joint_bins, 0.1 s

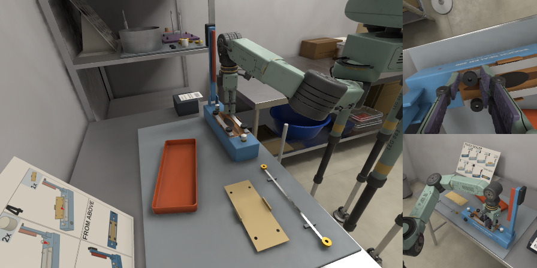R joints -48 105 73 113 70 99 110, 643 -82 908, 0 0 -100, -3 100 0, 34. Torso joints 562. Base. Camera 749 674 1281, 2 -84 -55, -100 2 -6

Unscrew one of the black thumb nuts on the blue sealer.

127 128 128 128 127 127 168 72 128 128 128 128
